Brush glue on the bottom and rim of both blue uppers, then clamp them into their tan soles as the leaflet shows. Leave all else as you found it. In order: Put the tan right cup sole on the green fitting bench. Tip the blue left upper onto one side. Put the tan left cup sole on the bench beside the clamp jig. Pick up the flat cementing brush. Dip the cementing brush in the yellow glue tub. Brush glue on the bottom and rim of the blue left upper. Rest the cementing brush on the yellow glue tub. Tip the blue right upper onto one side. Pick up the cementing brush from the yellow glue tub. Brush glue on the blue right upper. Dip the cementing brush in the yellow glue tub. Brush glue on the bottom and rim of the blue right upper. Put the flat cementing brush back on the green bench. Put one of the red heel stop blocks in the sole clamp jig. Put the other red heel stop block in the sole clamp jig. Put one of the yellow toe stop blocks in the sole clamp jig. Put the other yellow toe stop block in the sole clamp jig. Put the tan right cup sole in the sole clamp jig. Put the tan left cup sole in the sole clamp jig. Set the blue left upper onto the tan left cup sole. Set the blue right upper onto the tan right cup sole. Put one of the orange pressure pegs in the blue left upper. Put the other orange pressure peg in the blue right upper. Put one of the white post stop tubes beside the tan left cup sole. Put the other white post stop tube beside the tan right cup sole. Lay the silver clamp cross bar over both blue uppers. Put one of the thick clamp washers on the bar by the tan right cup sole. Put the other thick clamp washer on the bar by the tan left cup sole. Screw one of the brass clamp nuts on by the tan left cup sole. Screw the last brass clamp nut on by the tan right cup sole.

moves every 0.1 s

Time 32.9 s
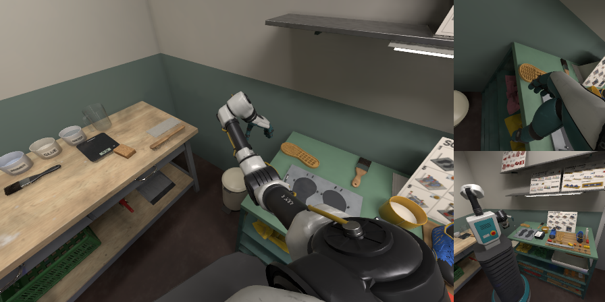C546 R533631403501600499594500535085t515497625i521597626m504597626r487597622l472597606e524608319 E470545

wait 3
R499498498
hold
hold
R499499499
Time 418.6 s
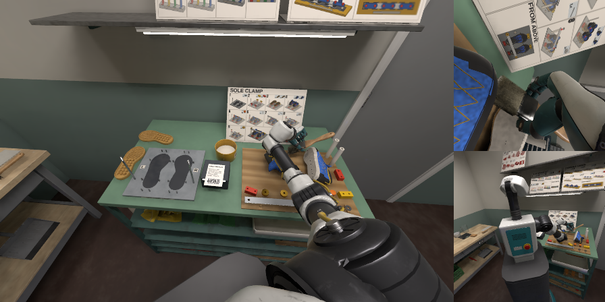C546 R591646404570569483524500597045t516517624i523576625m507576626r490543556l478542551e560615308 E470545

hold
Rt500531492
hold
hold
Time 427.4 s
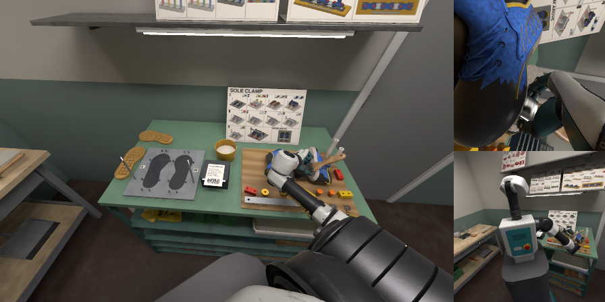C546 R589649368577562487517500599045t514516624i523576626m506576625r490543556l478542551e583617280 E470545

R495492487
R495490488
R495488490
R494486493
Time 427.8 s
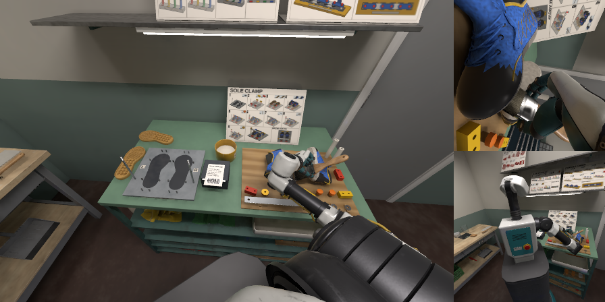C546 R587646364577562487517500598045t514516624i523576626m506576625r490543556l478542551e587615278 E470545

R493486496
R494485499
R495484503
R495484505
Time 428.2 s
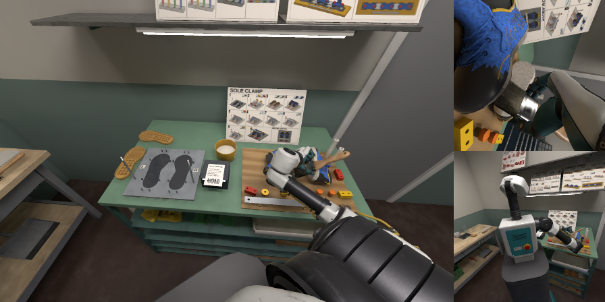C546 R585640364577562486517500598045t514516624i523576626m506576625r490543556l478542551e588614280 E470545

R495486507
R495487508
R496489510
R497490513t503531492
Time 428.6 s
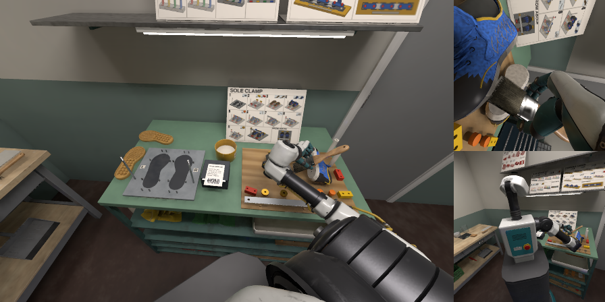C546 R584635368577562486518500598045t514516624i523576626m506576625r490543556l478542551e585614283 E470545

R499492514
R503492514
R511489510
R516486506
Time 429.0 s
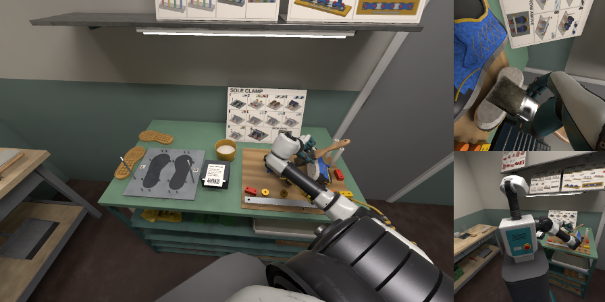C546 R587632373577562486518500598045t515516624i523576626m506576625r490543556l478542551e585612287 E470545

R512489502
hold
hold
hold
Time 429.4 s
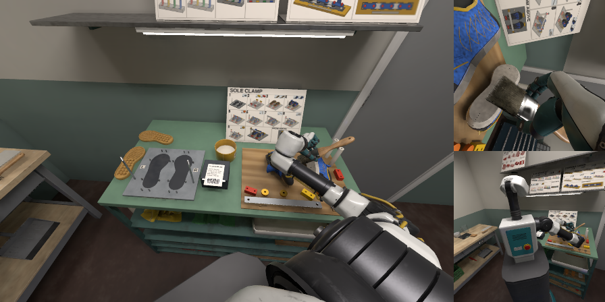C546 R589630373577562486517500598045t515516624i523576626m506576625r490543556l478542551e590606289 E470545

hold
hold
R486495505500495500500
R470492510501490500500
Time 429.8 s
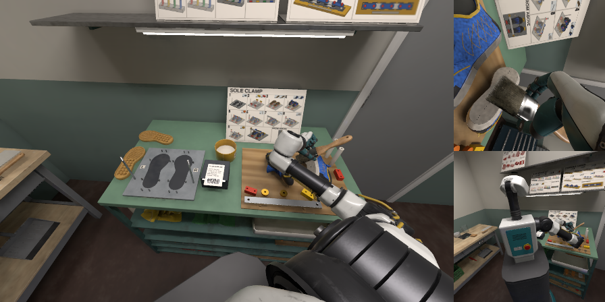C546 R586629375578562490513500599045t515516624i523576626m506576625r490543556l478542551e589608289 E470545

R454490516501484500500
R445490520501481500500
R440492523502480499500
R439495523503481498500
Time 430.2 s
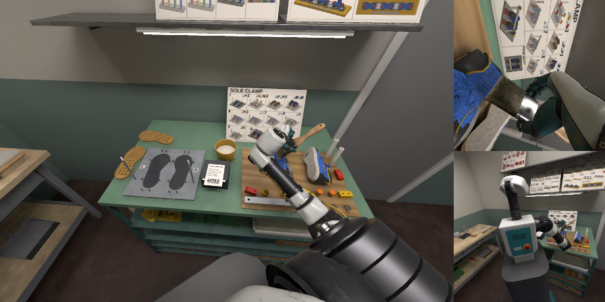C546 R564626384578562512487498599045t515516624i523576626m506576625r490543556l478542551e569622290 E470545

R439498523503483497500
R440499522502484496500
R439500522502485495500
R440499522503486494500
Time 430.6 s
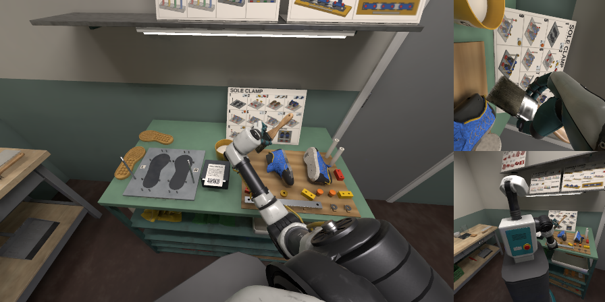C546 R539626394577556530465497594045t515516624i523576626m506576625r490543556l478542551e542630292 E470545

R440498522502485495500
R440497522501484495500
R442497522501484496500
R445498521501484497500
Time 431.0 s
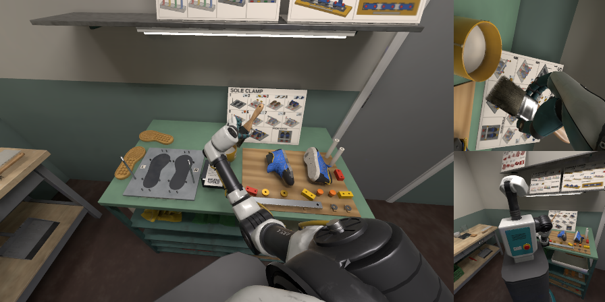C546 R514625405572550548445499584045t515516624i523576626m506576625r490543556l478542551e521628294 E470545

R455498517501486498500
R468498511500489499500
R484498505500494500500
hold
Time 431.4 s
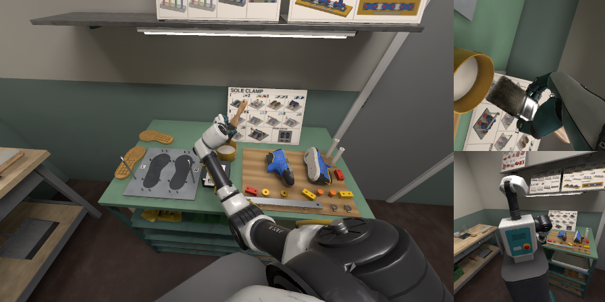C546 R502625410566549556435500576045t515516624i523576626m506576625r490543556l478542551e513625296 E470545

hold
hold
hold
hold
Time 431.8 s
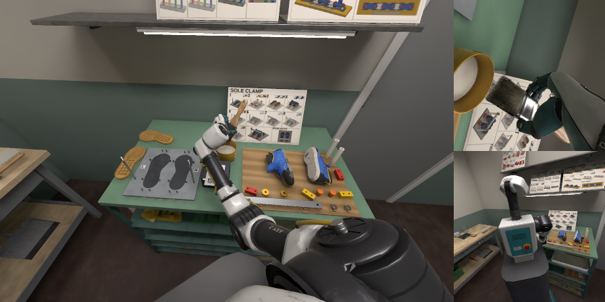C546 R502625410566549557435500576045t515516624i523576626m506576625r490543556l478542551e513625296 E470545

hold
hold
hold
R499510498
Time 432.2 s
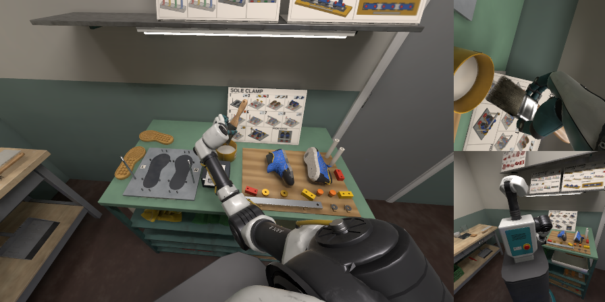C546 R502625410566549557435499576045t515516624i523576626m506576625r490543556l478542551e513625296 E470545

R498521498500499500500
R497529497499499500500
R496528498
R496526497
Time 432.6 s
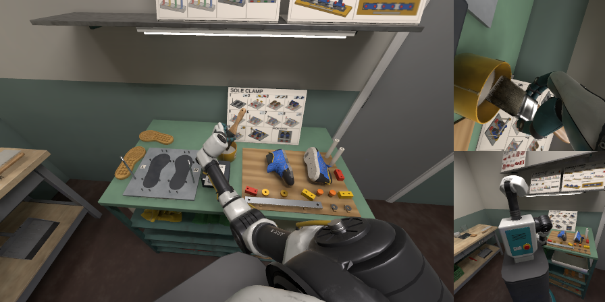C546 R501638410566550557435500576045t515516624i523576626m506576625r490543556l478542551e514627294 E470545

R497523497
R497521496
R498518497
R500510499
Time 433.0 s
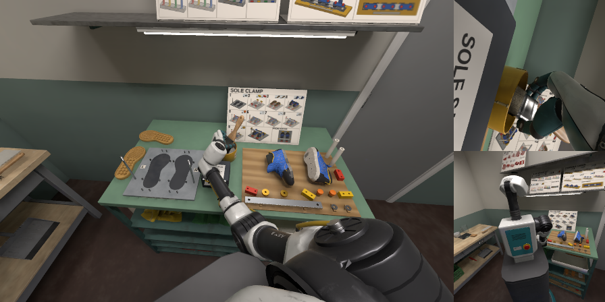C546 R500647409566550557435500576045t515516624i523576626m506576625r490543556l478542551e515628292 E470545

R503503502
R504499503
R504498502
R502497501
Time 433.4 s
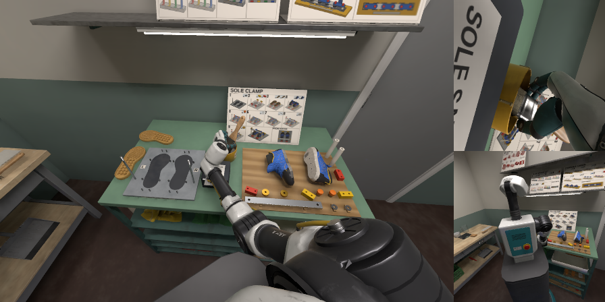C546 R502647410566550557435500576045t515516624i523576626m506576625r490543556l478542551e516628293 E470545

hold
hold
hold
R499489498
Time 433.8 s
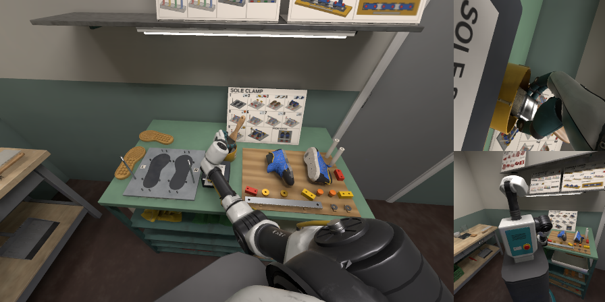C546 R502647410566550557435500576045t515516624i523576626m506576625r490543556l478542551e516628293 E470545

R499480498
R499474498
R500473498
R501467499
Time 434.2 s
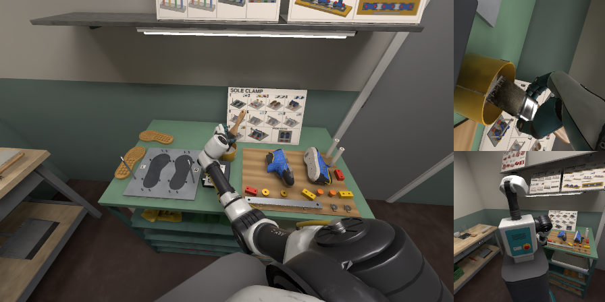C546 R502637410565550557434500575045t515516624i523576626m506576625r490543556l478542551e515627294 E470545

R505463501500502501500
R523470506500508503500
R543481510501514506500t501531492i498484497m500485495
R559495506500519507500
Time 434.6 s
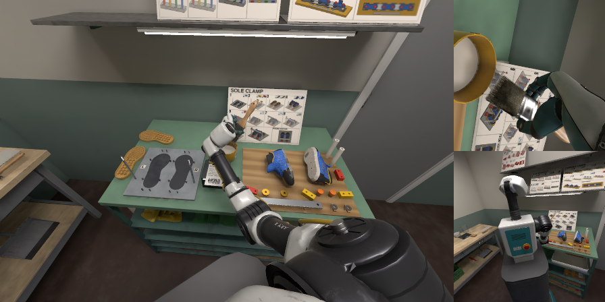C546 R515628413569554548445496584045t515516624i523576626m506576625r490543556l478542551e519625299 E470545

R564505497500521507500
R563513487500521505500
R561515483501521503500
R561511492505521501500
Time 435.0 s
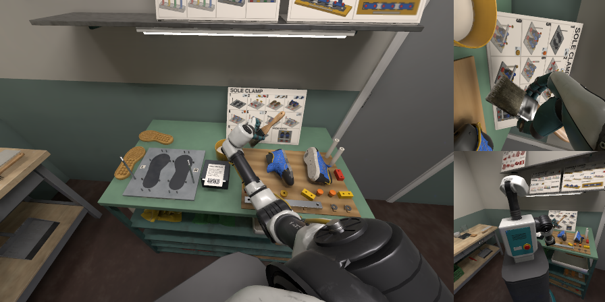C546 R541633408577559526473492596045t514516624i523576626m506576625r490543556l478542551e534626301 E470545

R564506504509521501500
R565502514510520502500
R565500517509519503500
R564502508505518503500
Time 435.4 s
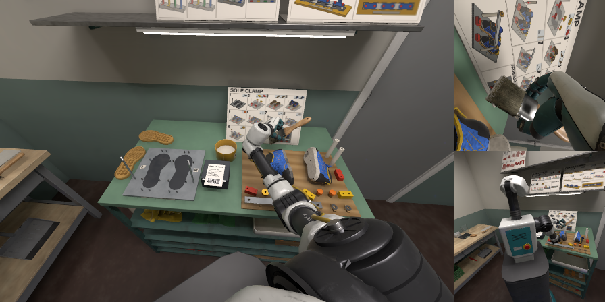C546 R568635413580559511502479598045t514516624i523576626m506576625r490543556l478542551e546621306 E470545

R561508494500518504500
R554516477493517505500
R543521465487516505500
R529519464486512504500
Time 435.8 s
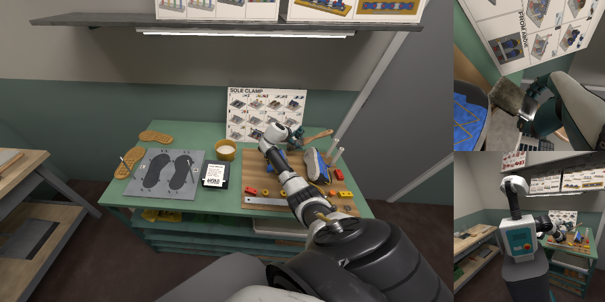C546 R589644402575564485526492596045t514516624i523576626m506576625r490543556l478542551e556617307 E470545

R517514472489508503500
R507507484494504502500
hold
R499498498499500500500
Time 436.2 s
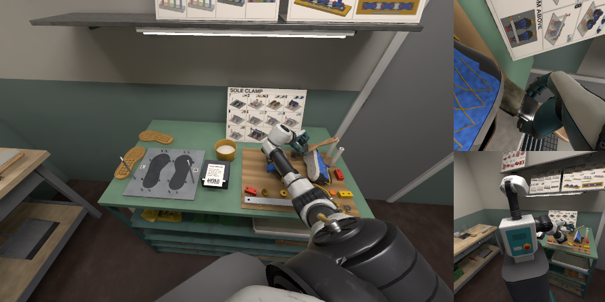C546 R593647397573565476531500595045t514516624i523576626m506576625r490543556l478542551e560617306 E470545

hold
hold
R493499499
R487501499
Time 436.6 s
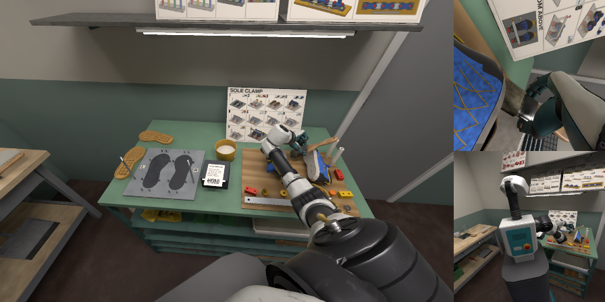C546 R591647397573564476531500595045t514516624i523576626m506576625r490543556l478542551e559617306 E470545

R484502500
R485501502
R490499505
R495498508
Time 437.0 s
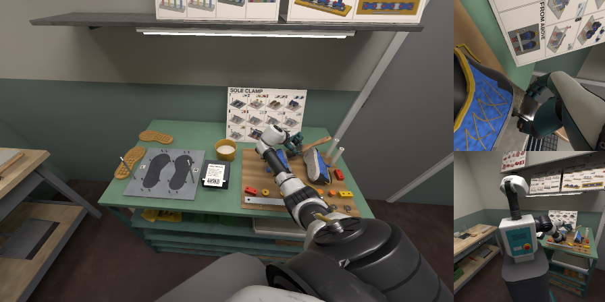C546 R586648398573564476531500595045t514516624i523576626m506576625r490543556l478542551e554617307 E470545

R497495509
R497494509
R496492508t503531492
R496491507
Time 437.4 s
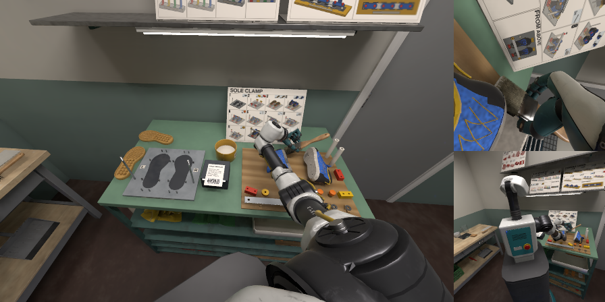C546 R585646403573564476531500595045t514516624i523576626m506576625r490543556l478542551e550615311 E470545

R495490506
R495489504
R496488502
R496487501
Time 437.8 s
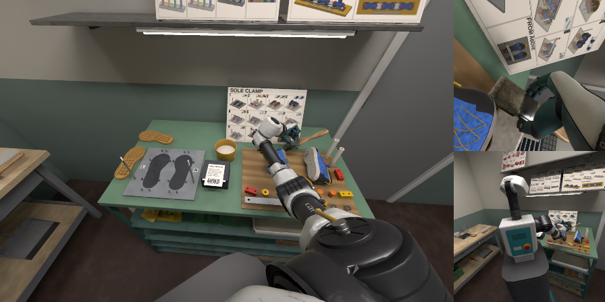C546 R583642405573564476531500595045t515516624i523576626m506576625r490543556l478542551e548613314 E470545

R496487498
R496487496
R497488493
R497489492
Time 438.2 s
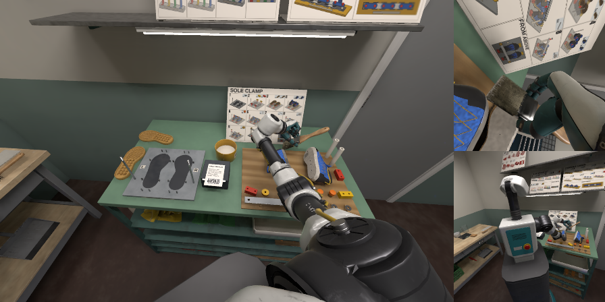C546 R582638403573564476531500595045t516516624i523576626m506576625r490543556l478542551e549613313 E470545

R497491490
R497491489
R498494488
R499495487
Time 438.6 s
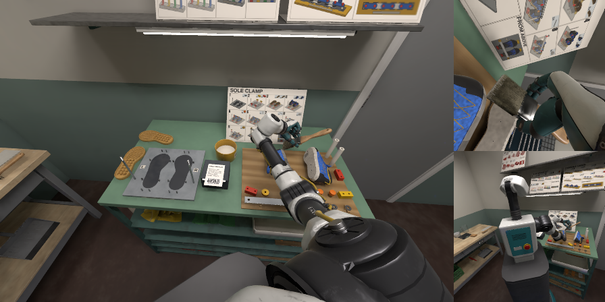C546 R581636399573564476531500595045t516516624i523576626m506576625r490543556l478542551e551615311 E470545

R500497486
R500498486
R501499486
R501500486
